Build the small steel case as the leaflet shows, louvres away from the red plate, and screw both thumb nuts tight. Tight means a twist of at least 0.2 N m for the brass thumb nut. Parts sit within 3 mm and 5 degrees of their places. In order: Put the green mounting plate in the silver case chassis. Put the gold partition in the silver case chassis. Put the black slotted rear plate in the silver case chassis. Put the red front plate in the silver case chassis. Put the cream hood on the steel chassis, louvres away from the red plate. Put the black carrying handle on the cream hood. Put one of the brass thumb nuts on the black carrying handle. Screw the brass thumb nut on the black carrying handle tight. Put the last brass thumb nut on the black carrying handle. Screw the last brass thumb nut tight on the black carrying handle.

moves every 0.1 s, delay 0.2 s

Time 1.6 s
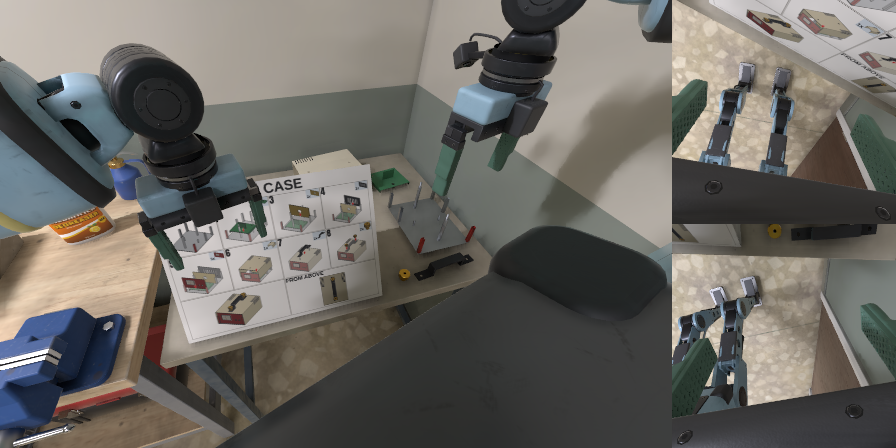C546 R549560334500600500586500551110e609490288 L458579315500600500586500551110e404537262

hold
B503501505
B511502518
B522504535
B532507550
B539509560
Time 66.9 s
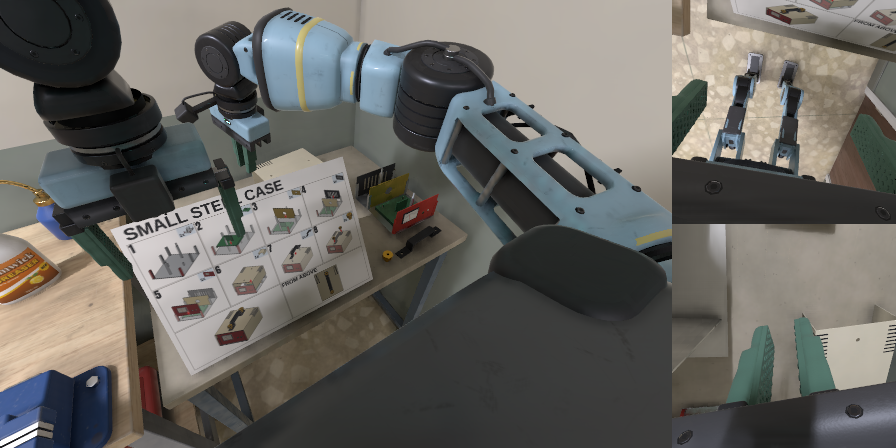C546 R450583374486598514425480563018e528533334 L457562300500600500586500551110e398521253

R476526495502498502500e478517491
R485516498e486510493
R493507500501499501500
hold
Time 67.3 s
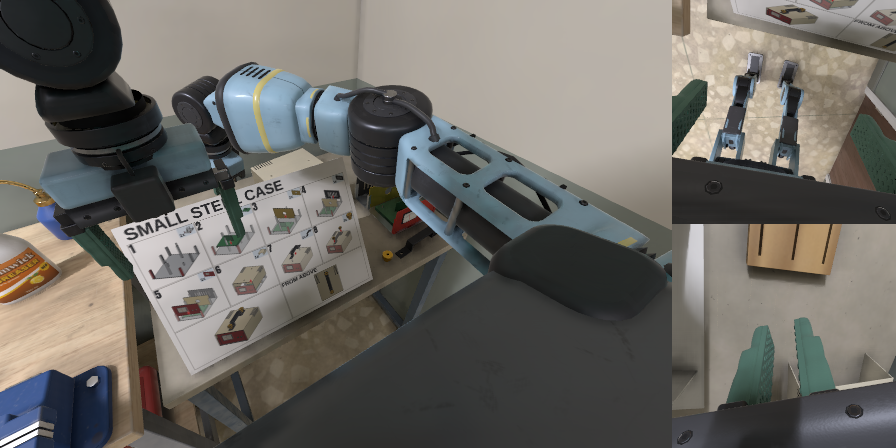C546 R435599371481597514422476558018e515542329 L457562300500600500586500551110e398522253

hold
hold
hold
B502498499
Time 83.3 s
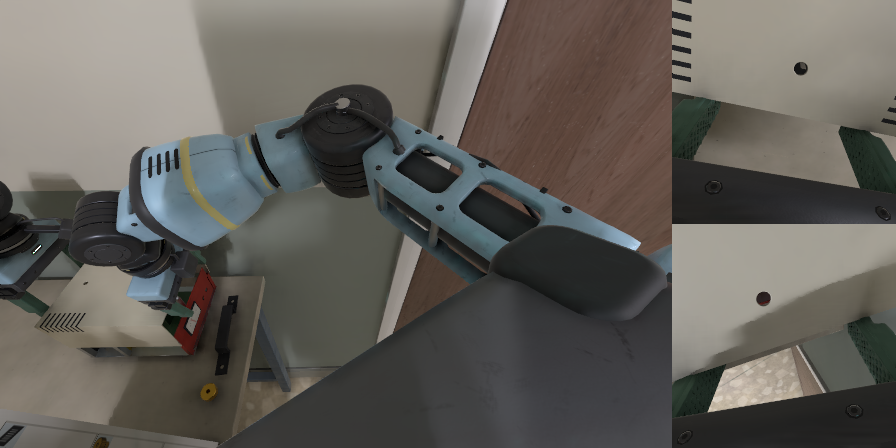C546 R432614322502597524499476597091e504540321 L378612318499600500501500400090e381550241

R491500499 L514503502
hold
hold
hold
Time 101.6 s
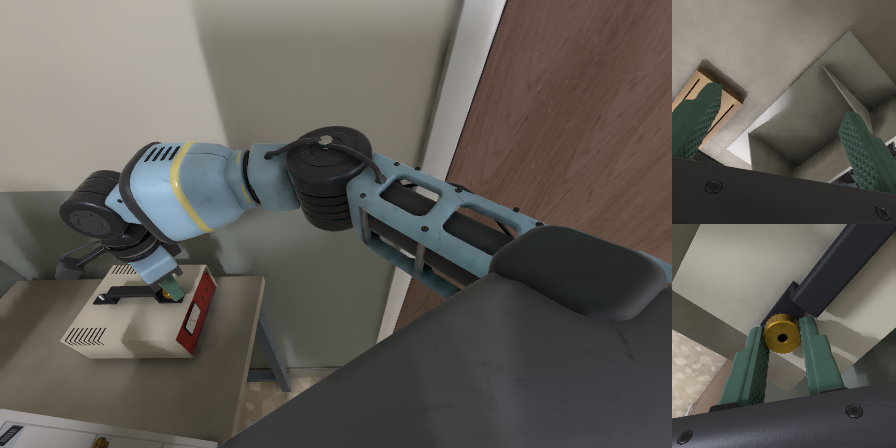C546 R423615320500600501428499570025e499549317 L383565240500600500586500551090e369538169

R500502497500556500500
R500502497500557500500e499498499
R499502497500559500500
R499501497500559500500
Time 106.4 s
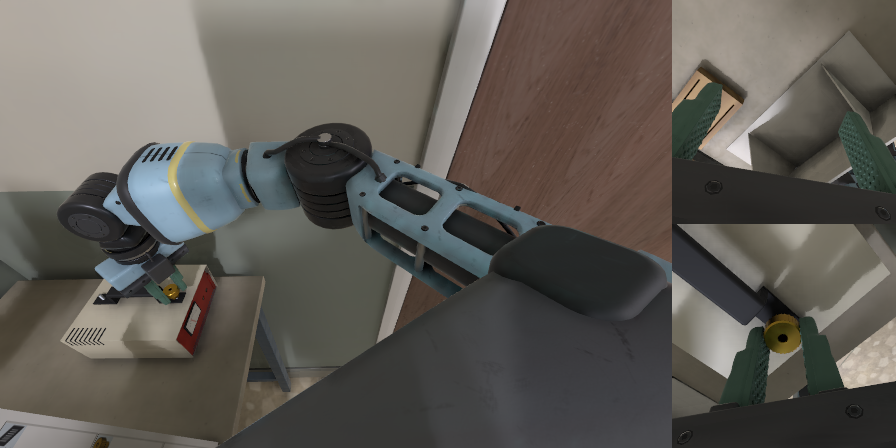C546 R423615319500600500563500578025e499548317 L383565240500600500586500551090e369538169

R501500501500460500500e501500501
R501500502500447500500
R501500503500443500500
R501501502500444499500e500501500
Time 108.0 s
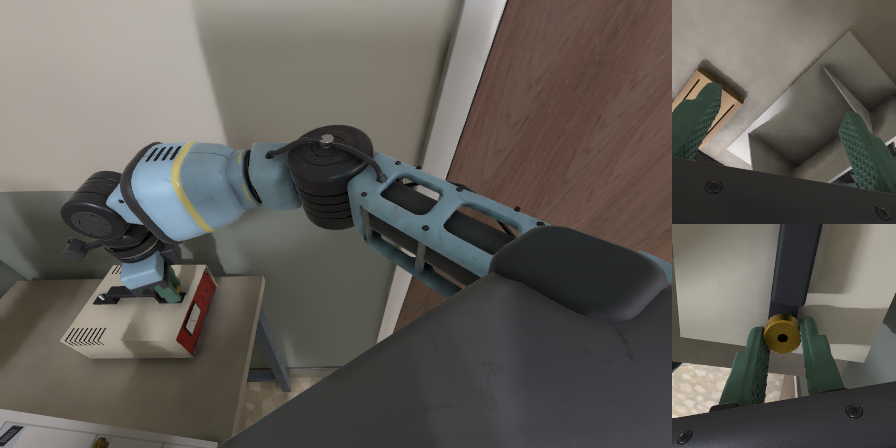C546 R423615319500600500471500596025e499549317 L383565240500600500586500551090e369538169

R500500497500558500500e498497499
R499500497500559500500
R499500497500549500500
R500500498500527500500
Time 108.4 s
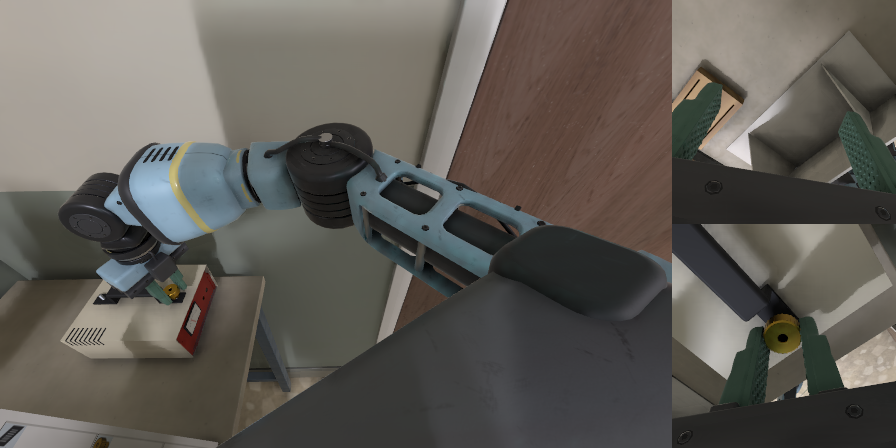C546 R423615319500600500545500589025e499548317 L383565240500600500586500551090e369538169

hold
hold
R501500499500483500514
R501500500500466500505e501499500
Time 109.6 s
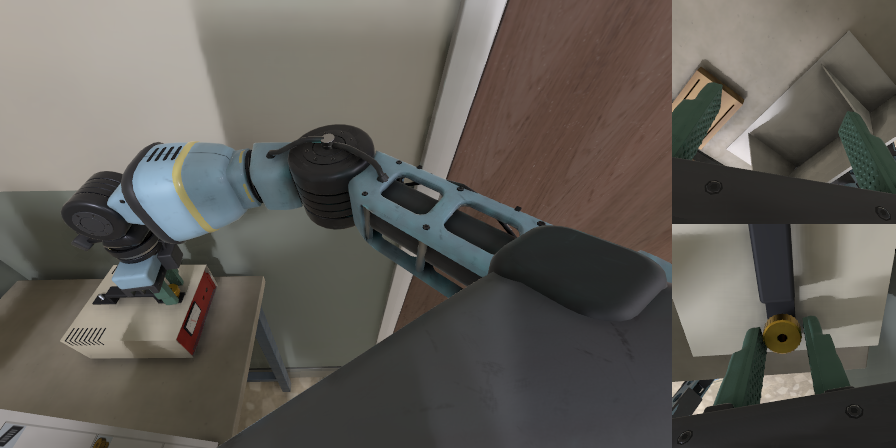C546 R423615319500600500474500597030e500549318 L383565240500600500586500551090e369538169

R499501500500472500500
R500499500501511500500e500497501
R501499499501538500500
R501499498500550500500e500496501
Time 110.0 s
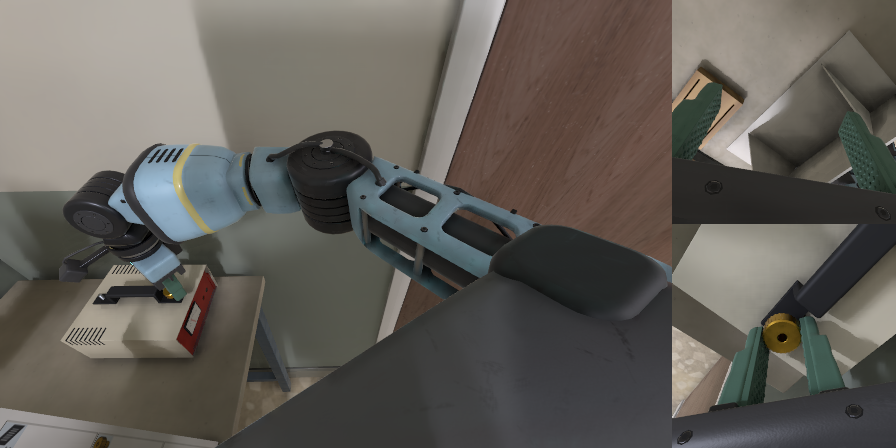C546 R423616320500600500419500559025e499550317 L383565241500600500586500551090e369538169

R501499498500554500500
R500499497500555500500
R500499497500557501500e500497500
R499499497500558501500
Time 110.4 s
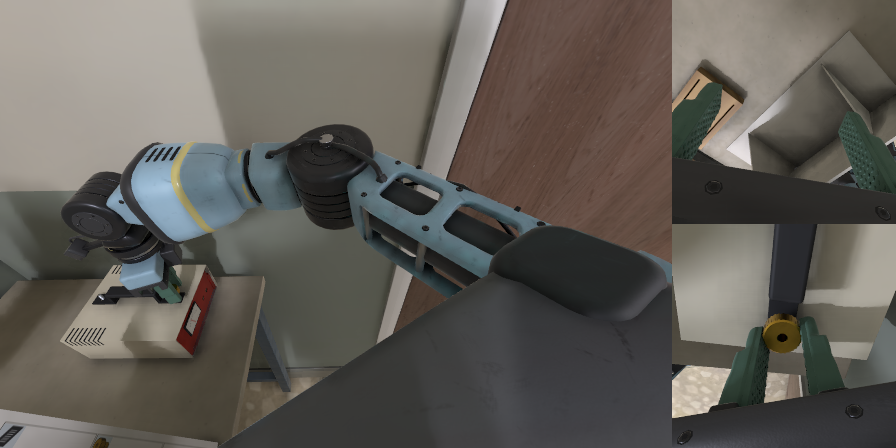C546 R423615319500600500474500597025e499549317 L383565240500600500586500551090e369537169

R499499498500559500500
R498499498500558500500e497496498
R499499499500537500514
R500499500500498500505
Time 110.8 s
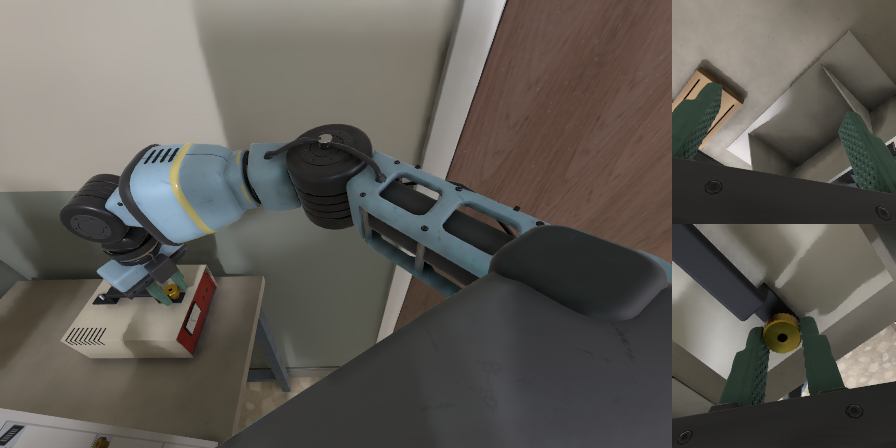C546 R423616319500600500558500582025e499549317 L383565240500600500586500551090e369538169

R501500501500467500500
R501501502500450500500
R501501503500443500500e501501501
R501500502500443500500
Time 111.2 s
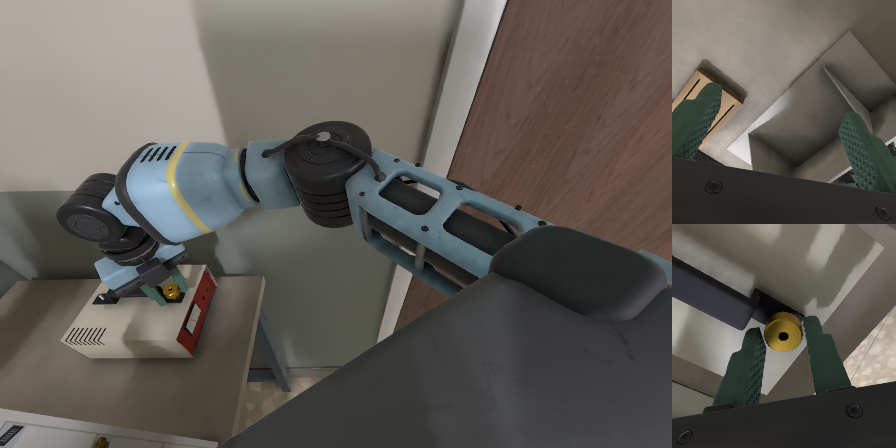C546 R423615318500600500564500577030e499548317 L383565240500600500586500551090e369537169

R500500502500444500500
R500501502500444500500e499502500
R499500502500445500500
R498499502500445500500
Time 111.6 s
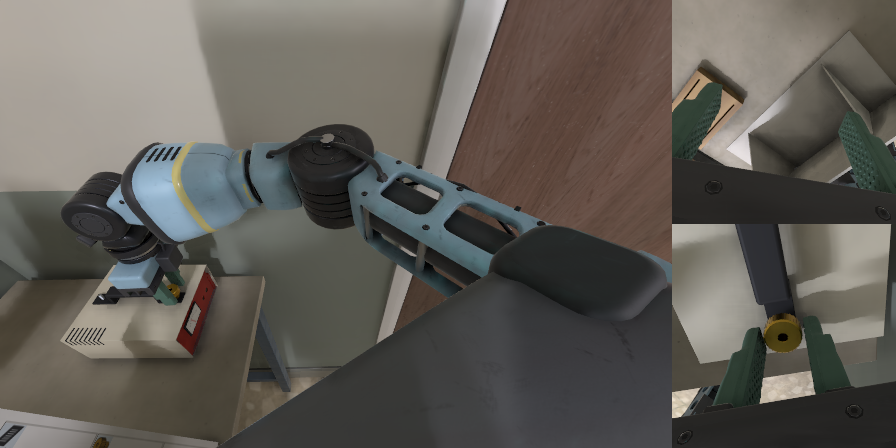C546 R423615319500600500485500599030e500549318 L383565240500600500586500551090e369538169

R499500501500456500470
R500500500501491500500e499497500
R501500500501525500500
R501500499500545500500
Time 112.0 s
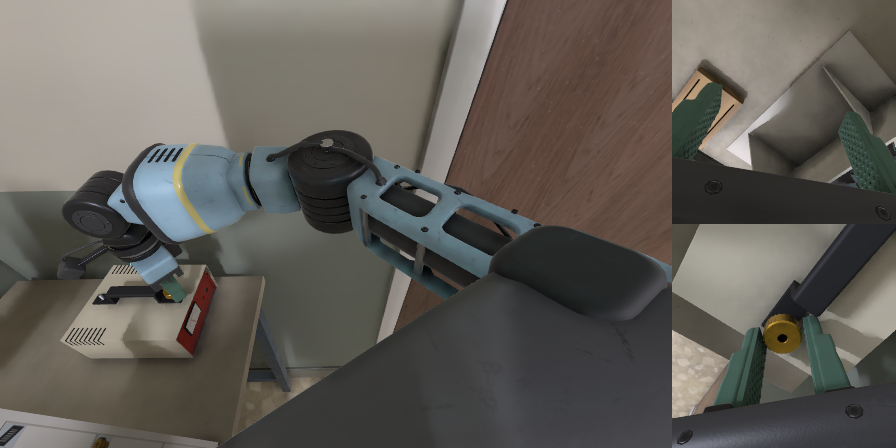C546 R423615320500600499420500560026e499550317 L383565240500600500586500551090e369538169

R501500498500554500500e501498501
R501500498500556500500
R501500498500556500500e500497500
R500500498500557500500
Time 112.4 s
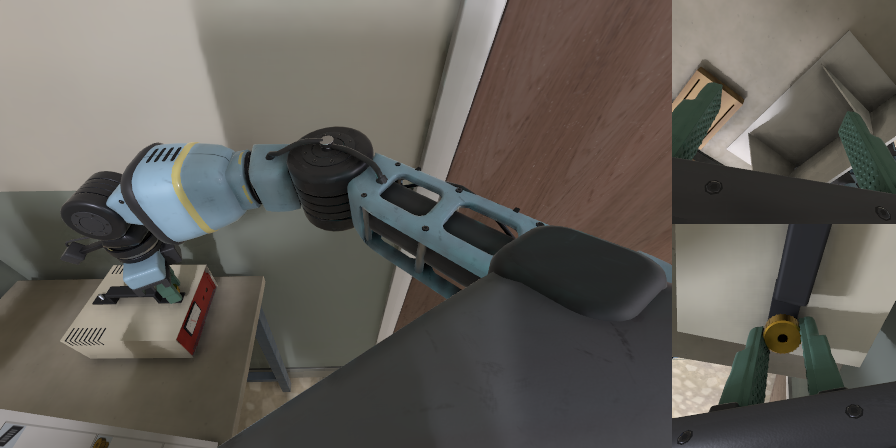C546 R423615319500600500465500594025e499549317 L383565240500600500586500551090e369537169

R500500497500558500500
R499500497500558500500e499497498
R499500498500551500515
R500500499500518500505
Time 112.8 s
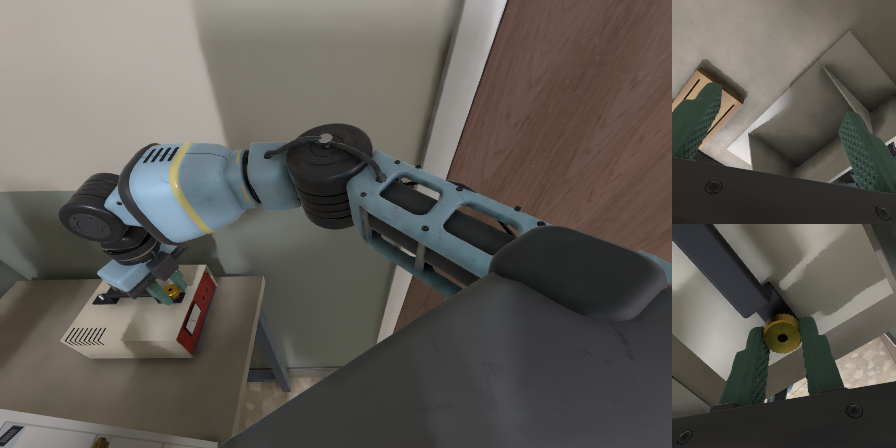C546 R423615319500600500548500587025e499548317 L383565240500600500586500551090e369538169

R501500500500481500500
R501500502500457500500e502500502
R501500503500446500500
R501500503500443500500e501501501
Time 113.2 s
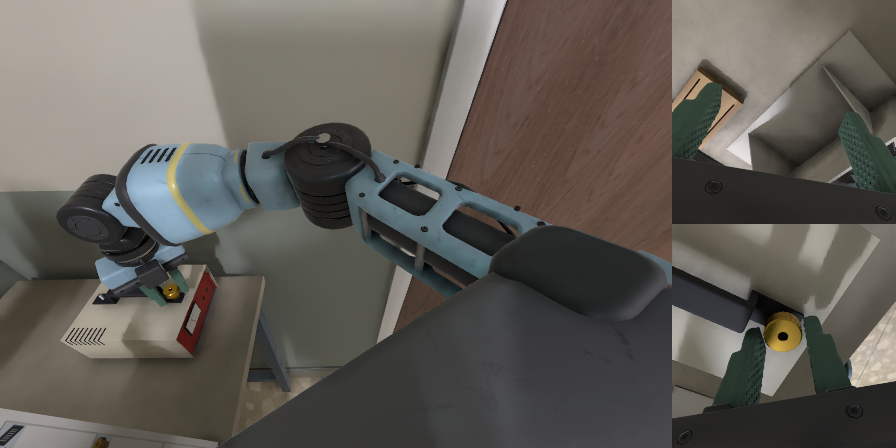C545 R423615318500600500571500571030e499548317 L383565240500600500586500551090e369538169

R500500502500443500500
R499500502500444500500
R499501502500444500500e499502499
R499500502500445500500
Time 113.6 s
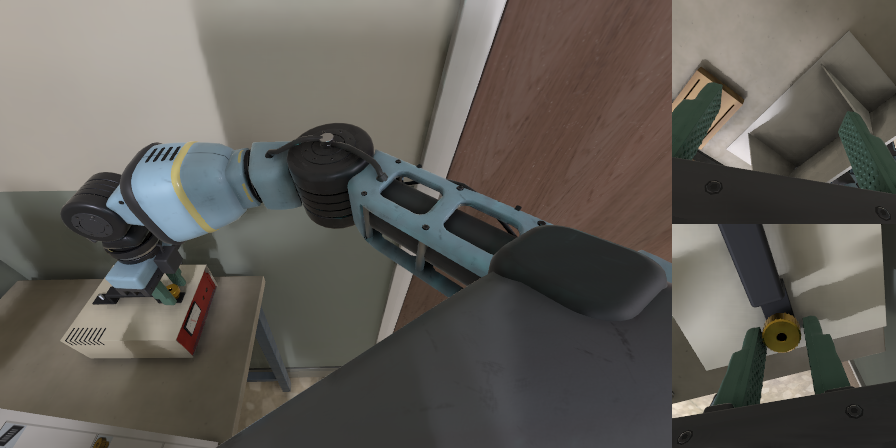C546 R423615319500600500506500600030e499548318 L383565240500600500586500551090e369537169

R499499501500446500470
R500501500500472499500
R500500500500510500500e499497500
R501500499500538500500
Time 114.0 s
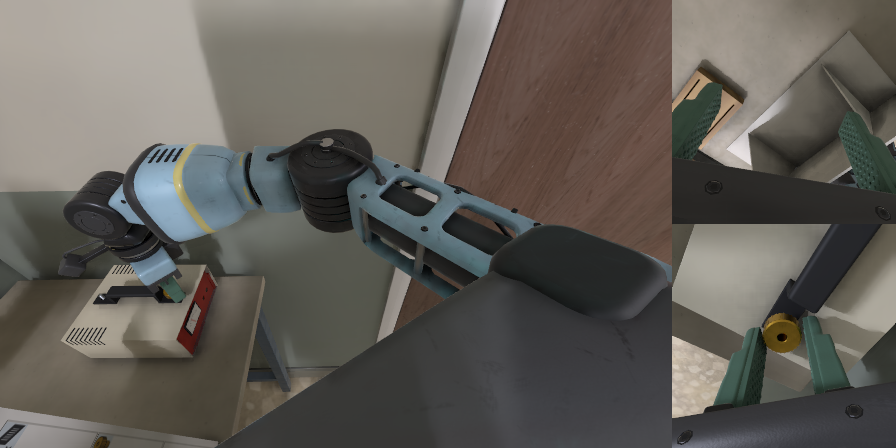C546 R423616320500600500423500564025e499550318 L383565241500600500586500551090e369538170

R501500498500550500500
R501500498500555500500e500497501
R500500498500556500500
R500500497500556500500
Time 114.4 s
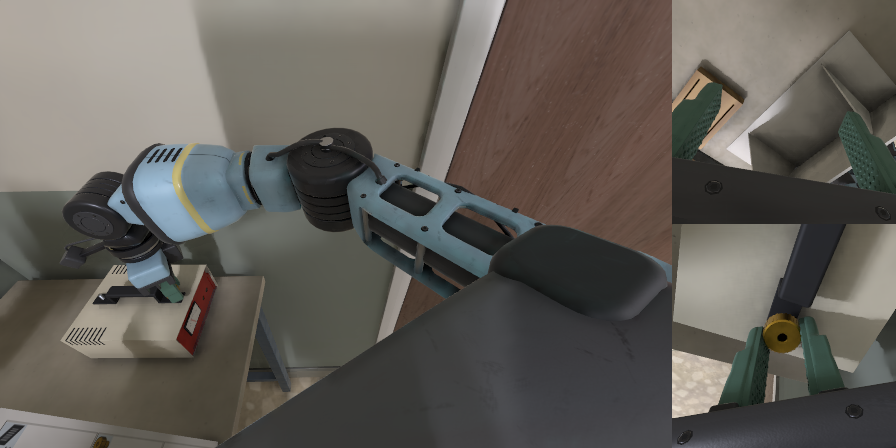C546 R423616320500600500455500589025e499550318 L383565241500600500586500551090e369538169

R499500497500557500500e499497499
R499500498500558500500
R498500498500559500500
R498500498500546500500e498497498
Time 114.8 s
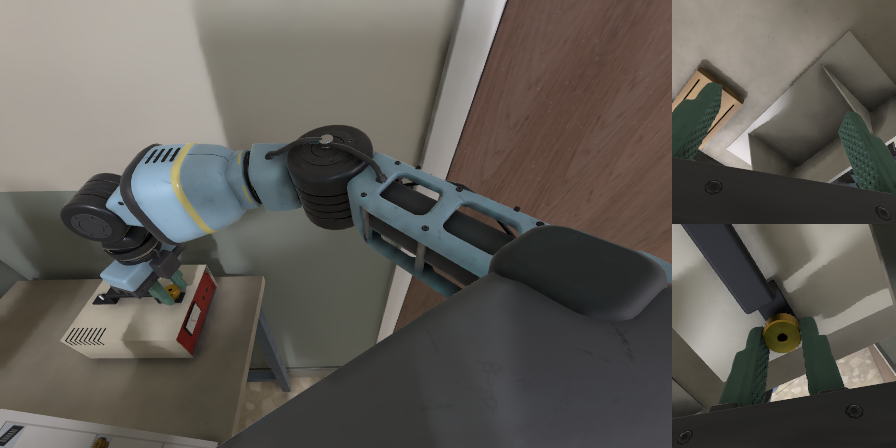C546 R423616319500600500528500596025e499548317 L383565240500600500586500551090e369538169

R499500499500521500500
R500500500500505500500
hold
hold
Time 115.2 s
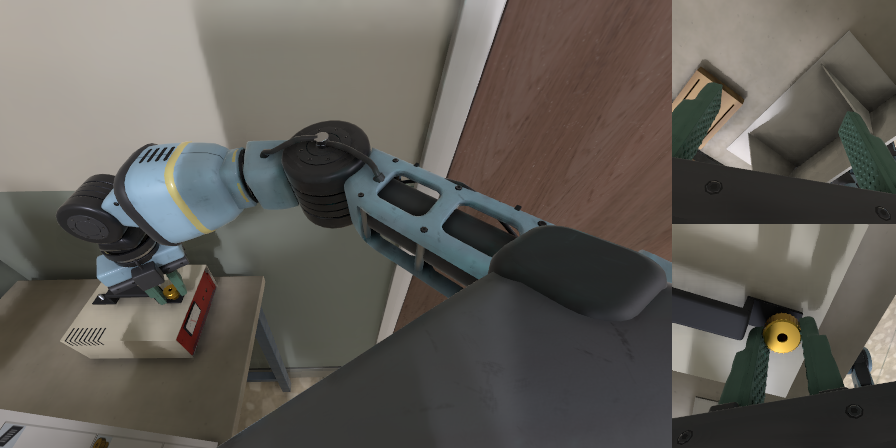C546 R423616318500600500585500553025e498547317 L383565240500600500586500551090e369538169

R500500500500484500514
R501499501500467500505
R501499501500454500500
R501500502500447500500e502500501
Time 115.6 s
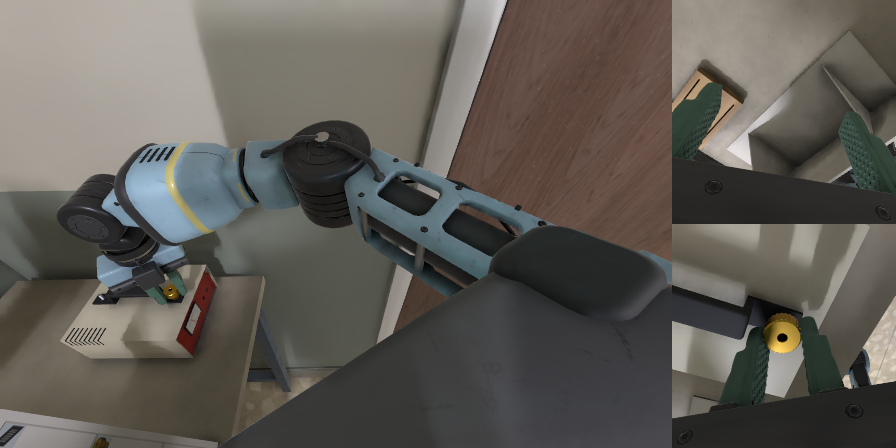C546 R423616318500600500580500560027e499547317 L383565240500600500586500551090e369538169

R501501502500444500500
R501500503500444500500
R500500503500444500500e500502500
R499500503500444500500
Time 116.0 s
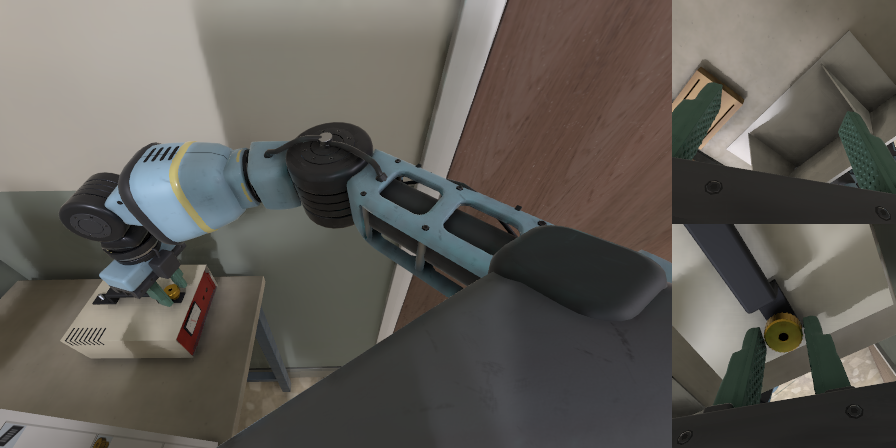C546 R423615319500600500517500599030e499548317 L383565240500600500586500551090e369538169

R498500502500444500500
R499501501500445500470e499501499
R499500500501473500500
R500499500501511500500
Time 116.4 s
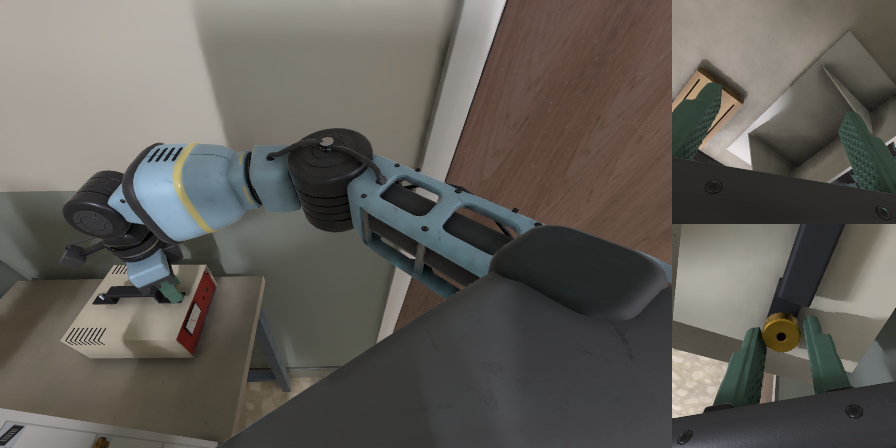C546 R423616320500600500438500578030e499550317 L383565240500600500586500551090e369538169

R501500499500537500500
R501500498500550501500e501497502
R501500498500555501500
R500500498500556500500
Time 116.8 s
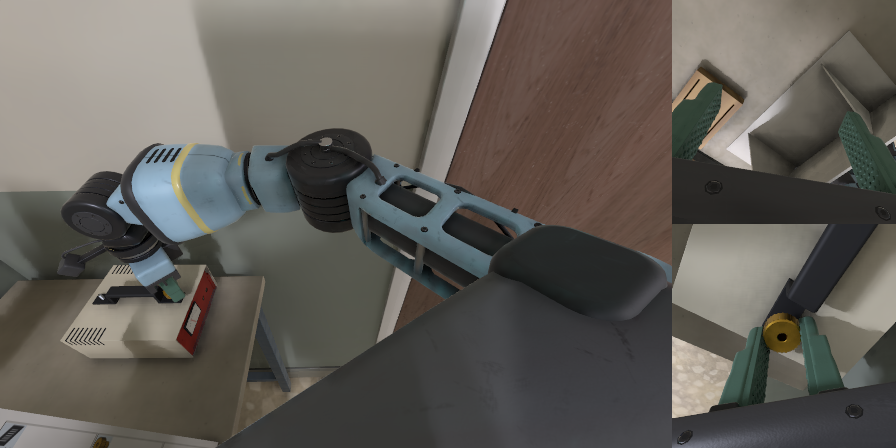C546 R423616320500600500438500579025e499550317 L383565240500600500586500551090e369538169

R500499497500557500500e499497499
R499499497500557500500
R499499498500558500500
R498499498500559500500e498497498
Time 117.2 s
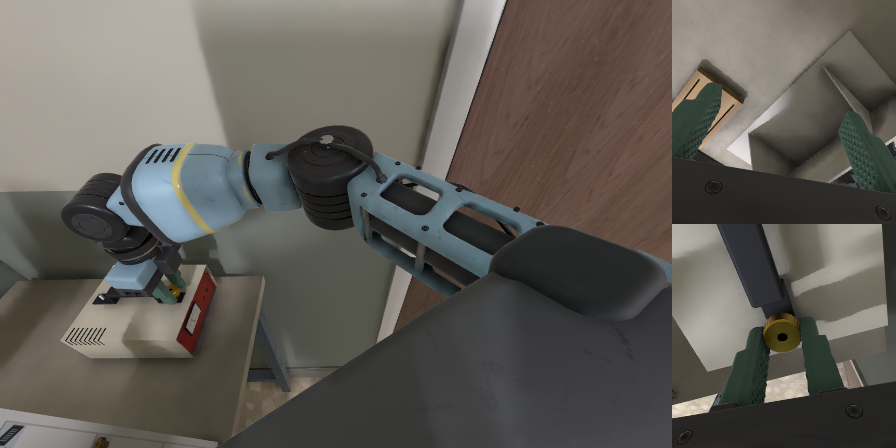C546 R423616319500600500518500598025e499548318 L383565240500600500586500551090e369538169

R499499499500537500515
R500500500500498500505
R501500501500466500500
R501501502500450500500e502501502
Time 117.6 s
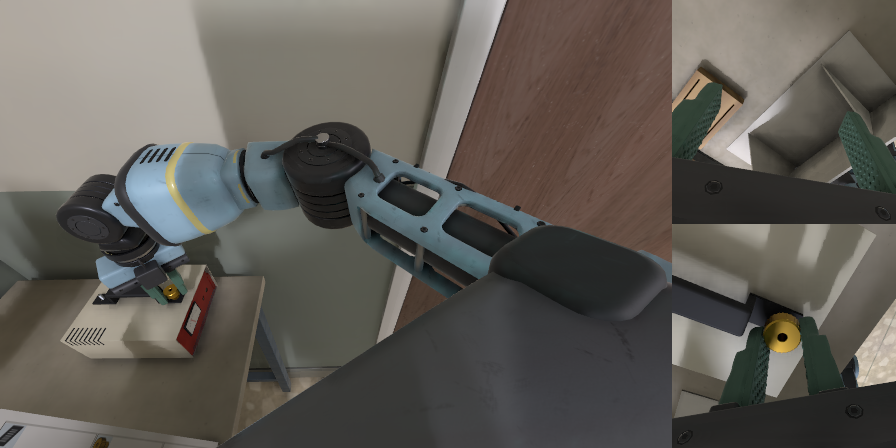C546 R423616318500600500580500559030e499548317 L383565240500600500586500551090e369538169

R501500502500444500500
R501500502500443500500
R500500502500444500500e501501500
R500500502500444500500
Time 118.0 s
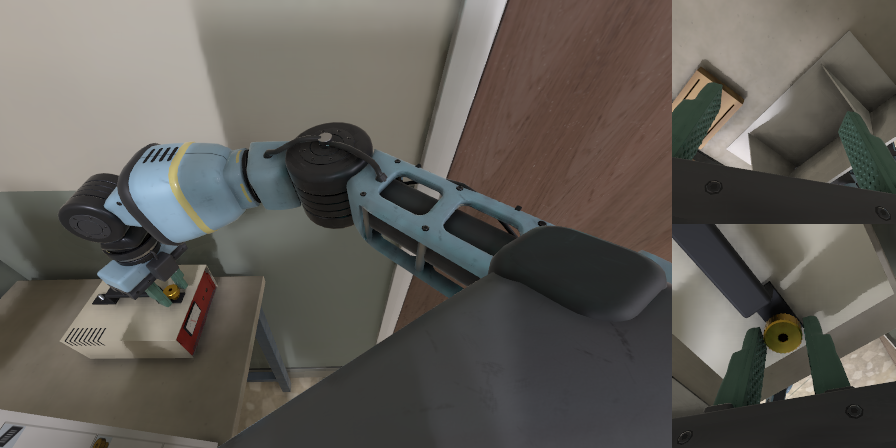C546 R423615319500600500527500596030e499548317 L383565240500600500586500551090e369537169

R499500502500444500500
R499501502500445499500e498502498
R498500502500456500470
R499499500500491500500
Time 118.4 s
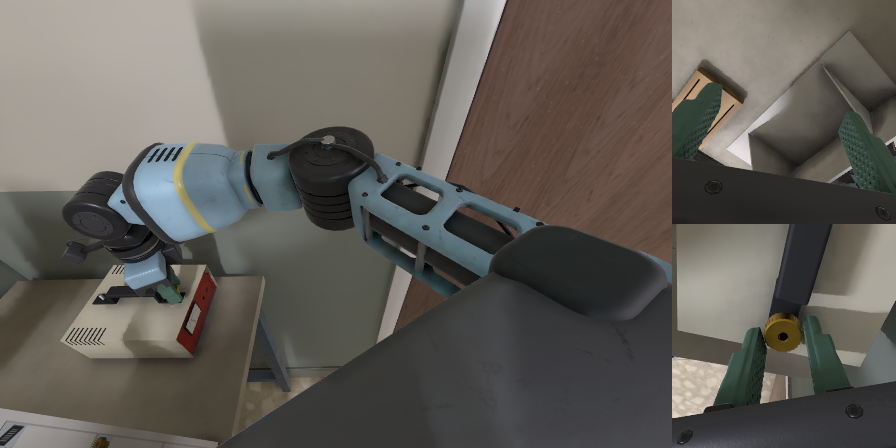C546 R423616320500600500446500584030e500550318 L383565240500600500586500551090e369538169

R501500499500526500500
R501500499500546500500e501496501
R501500498500553500500
R501500498501555500500
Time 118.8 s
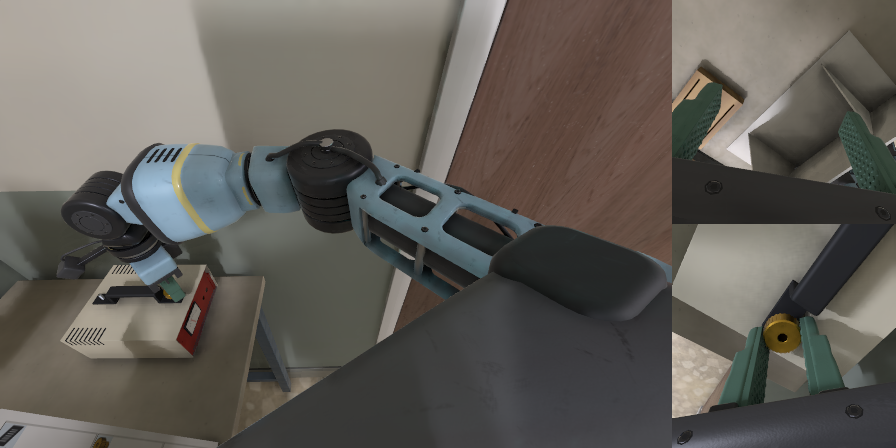C546 R423616320500600500432500573025e499550317 L383565240500600500586500551090e369538169

R501500498500556500500e500497500
R500500498500557500500
R500500498500558500500
R499500498500558500500e498497499
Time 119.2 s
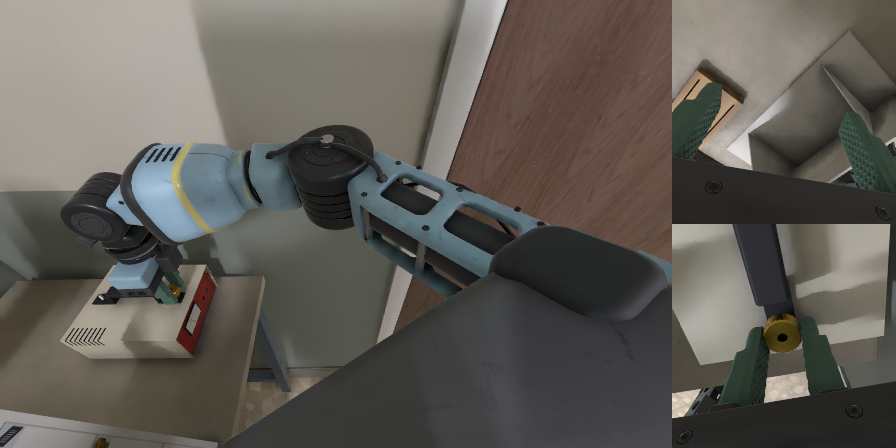C546 R423615319500600500496500600025e499548317 L383565240500600500586500551090e369537169

R499500498500552500514
R500500499500518500505
R501500500500480500500
R501500502500456500500
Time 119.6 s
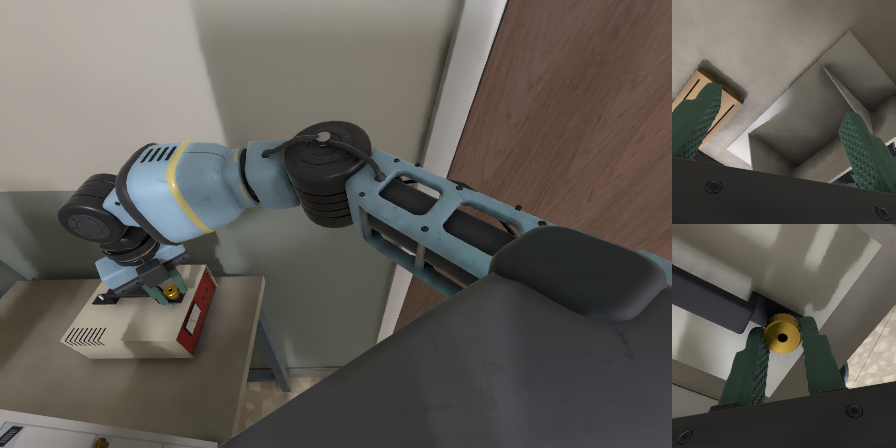C546 R423615318500600500579500561027e499547317 L383565240500600500586500551090e369538169

R501500502500446500500e501500500
R501500502500443500500
R500500502500444500500
R500501502500444500500e500502500
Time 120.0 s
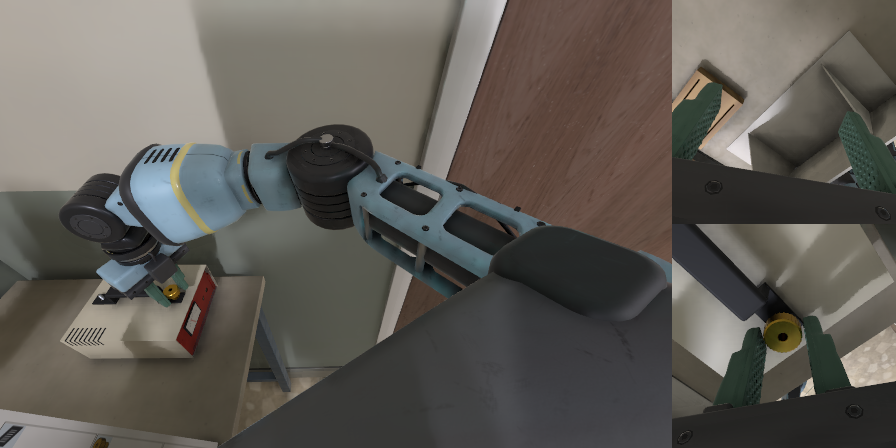C546 R423616319500600500537500593030e499548317 L383565240500600500586500551090e369538169

R499499503500444500500
R499499503500445500500
R499501501500446500470e498501499
R499500500501472500500
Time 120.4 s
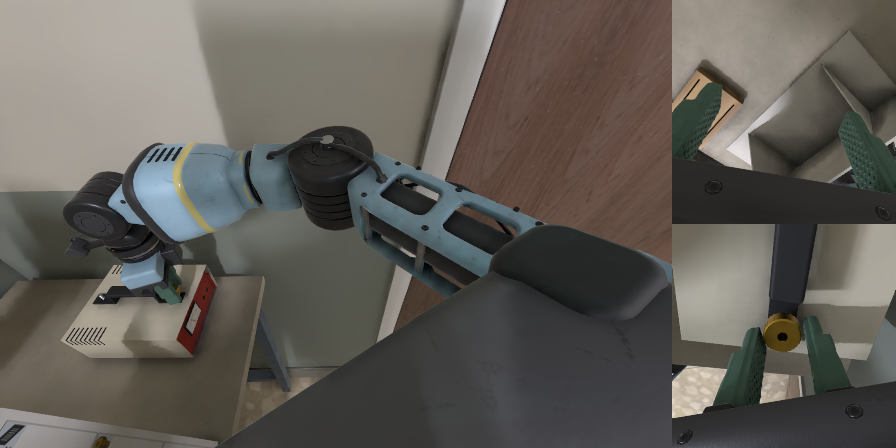C546 R423616320500600500455500589030e499549318 L383565241500600500586500551090e369538169

R500500500501510500500
R501500498500538500500
R501500498500551500500
R500500498500555500500e500496501
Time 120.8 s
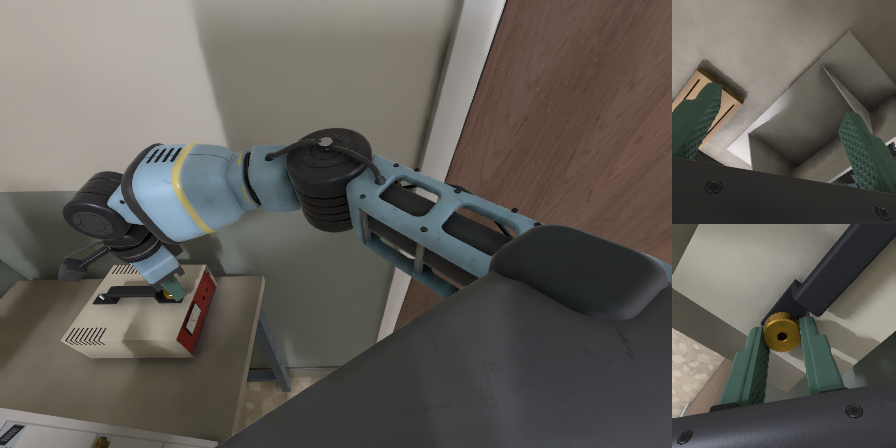C546 R423616320500600500426500567025e499550317 L383565241500600500586500551090e369538169

R500500497500556501500
R499500497500556501500
R499500498500557500500e499497498
R499500498500558500500
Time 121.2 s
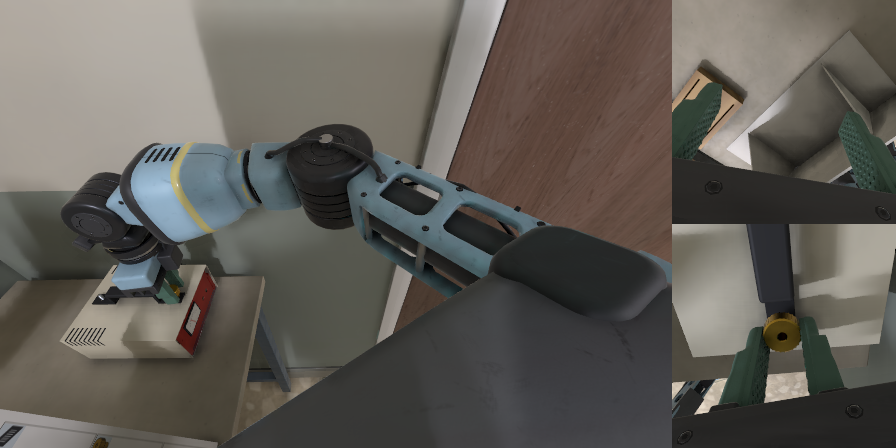C546 R423615319500600500497500600025e499548318 L383565240500600500586500551090e369538169

R498500498500559500500
R498500499500545500500
R499500499500522500500e499497499
hold
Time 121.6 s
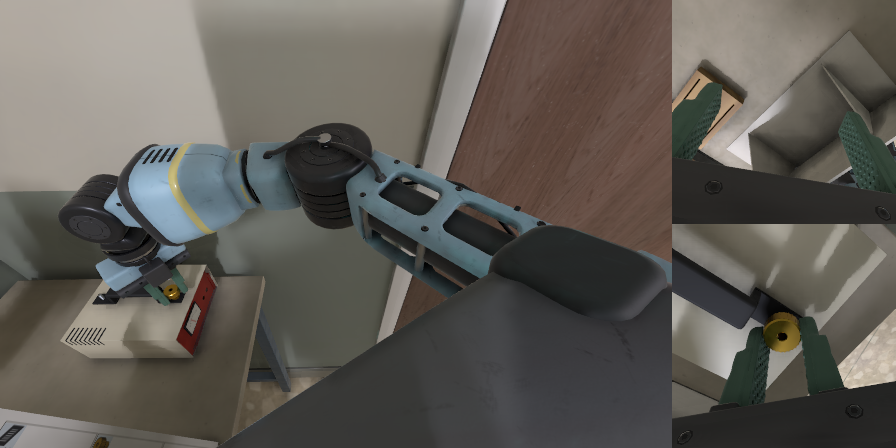C546 R423616318500600500566500575025e499548317 L383565240500600500586500551090e369538169

hold
R500499501500484500514
R501499501500467500505
R501499502500454500500
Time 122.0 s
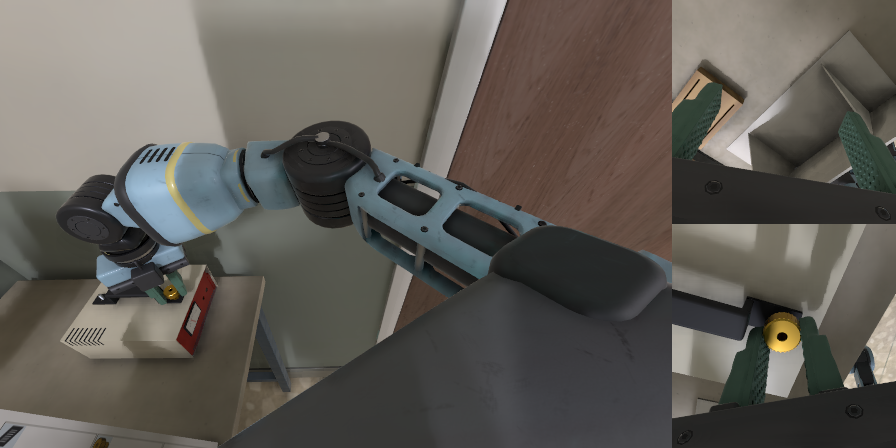C546 R423616318500600500586500551025e499547317 L383565240500600500586500551090e369537169

R501501502500446500500e501500501
R501501502500443500500
R500500502500443500500
R500500502500444500500e500502500
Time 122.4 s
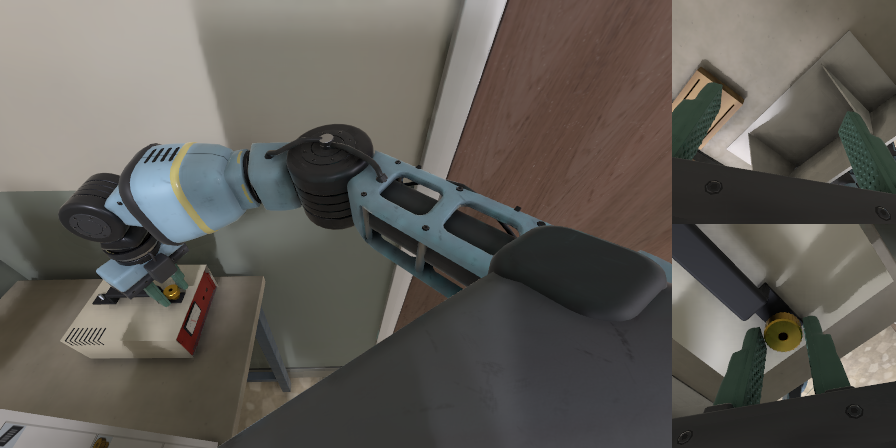C546 R423615318500600500548500588030e499548317 L383565240500600500586500551090e369538169

R500500503500445500500
R499500503500445500500
R499501502500446499470e498501498
R498500500501472500500
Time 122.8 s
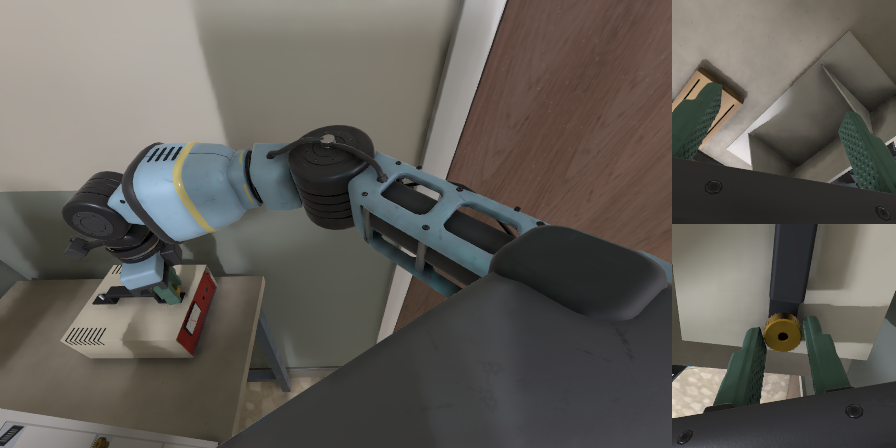C546 R423615319500600500465500594030e500549318 L383565240500600500586500551090e369537169

R500499499501510500500
R500499498500537500500
R501499498500550501500
R500499498500555501500e501496501
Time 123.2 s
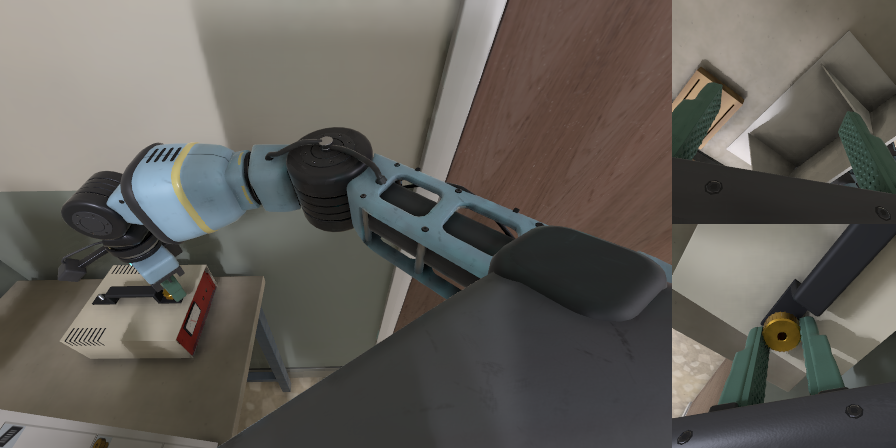C546 R423616320500600500422500563025e499549317 L383565240500600500586500551090e369538169

R500499497500557500500
R499499497500557500500
R499499498500557500500e499497499
R498499498500558501500
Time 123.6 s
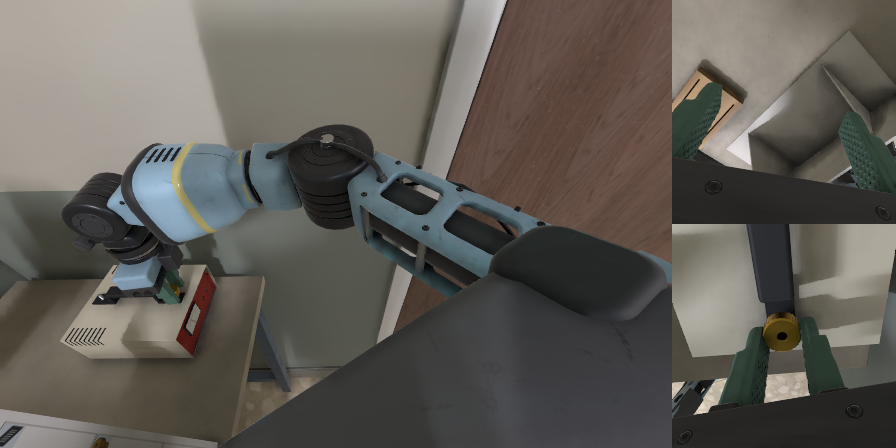C546 R424616319500600500497500600025e499549318 L383565240500600500586500551090e369538169

R498499498500559501500e498496498
R498499499500537500515
R499499500500498500505
R501500501500466500500
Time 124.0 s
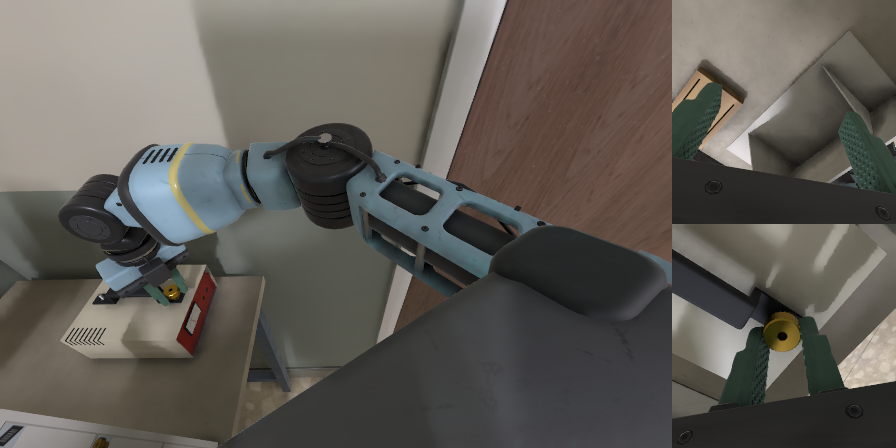C546 R423616318500600500575500566025e499548317 L383565240500600500586500551090e369538169

R502501502500449500500
R502501503500444500500e502500503
R501500503500444500500
R500499502500444500500
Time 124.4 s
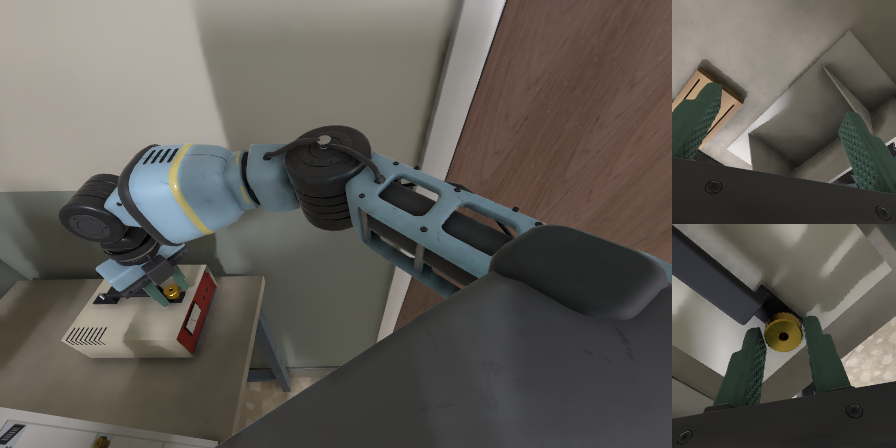C546 R423616319500600500547500588030e499549317 L383565241500600500586500551090e369538170

R499500502500444500500e500501500
R499501502500445500500
R498500502500445500500
R499500501500456500470
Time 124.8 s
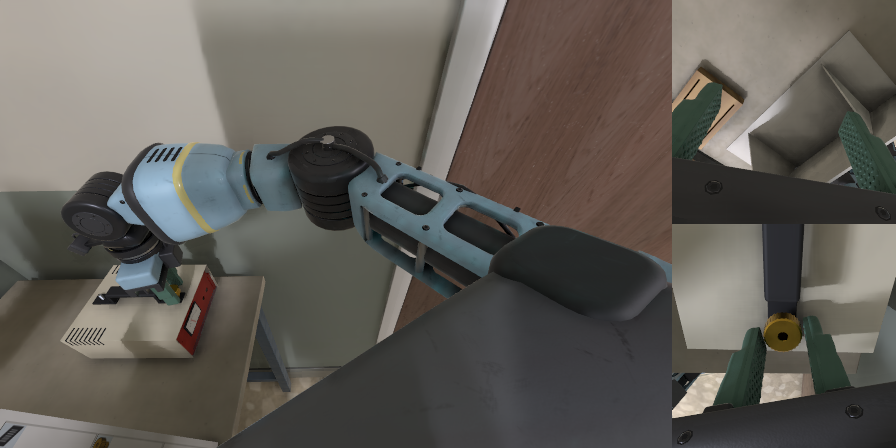C546 R423616320500600500465500594030e499549318 L383565240500600500586500551090e369538169

R500500500500491500500e500498499
R501500500500525500500
R501500499500545500500
R501500498500553500500e501497501
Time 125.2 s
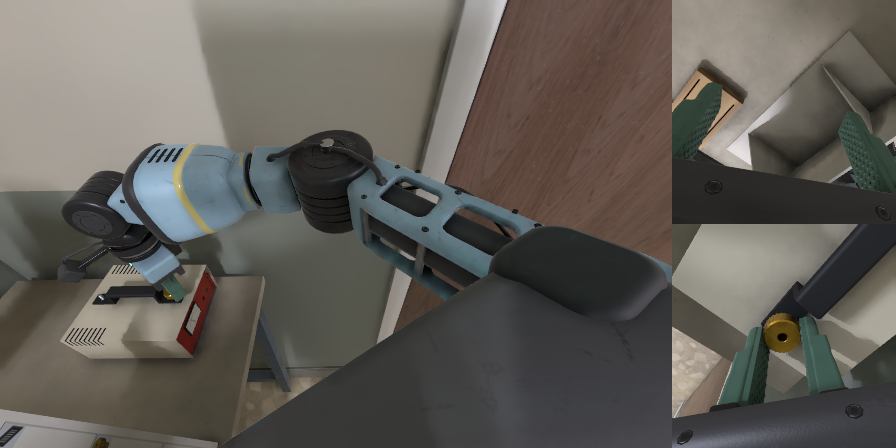C546 R423616320500600500422500563025e499550317 L383565240500600500586500551090e369537169

R501500498500556500500
R500500498500556500500
R500500498500557500500e499497499
R499500498500558500500
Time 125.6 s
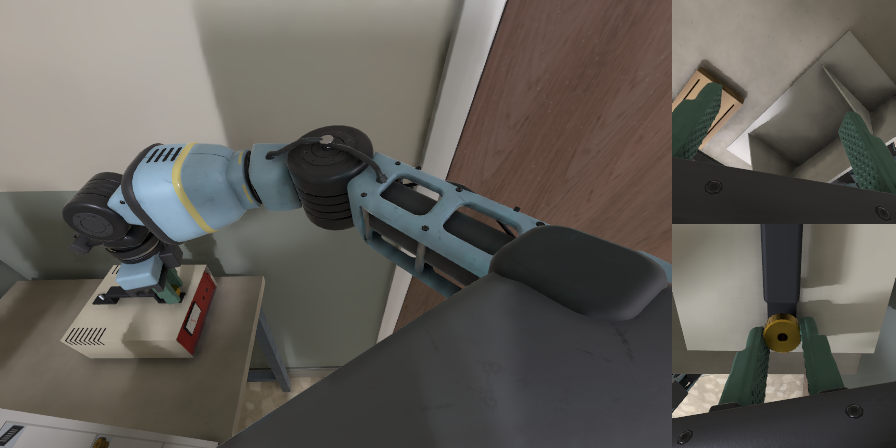C546 R423616319500600500486500599025e499549318 L383565240500600500586500551090e369538169

R499500498500558500500
R499500498500552500514e498497499
R500500499500518500505
R501500500500480500500
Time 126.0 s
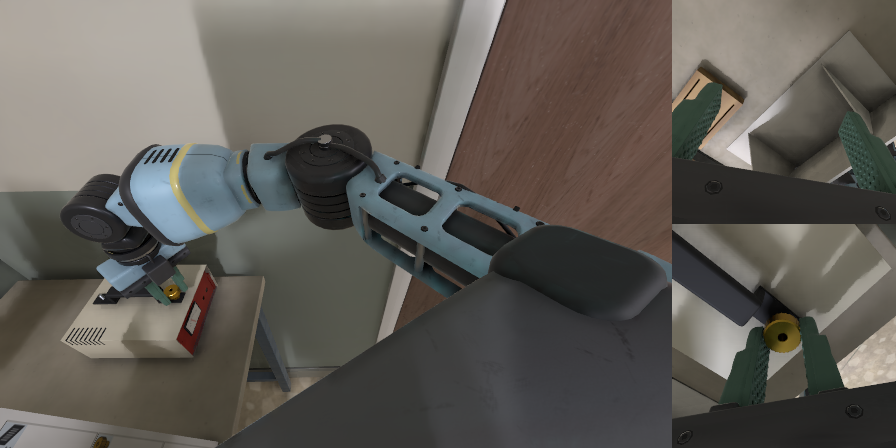C546 R423616319500600500558500582025e499549317 L383565241500600500586500551090e369538169

R501499502500457500500
R501500503500446500500e501501501
R501500502500443500500
R500500502500444500500
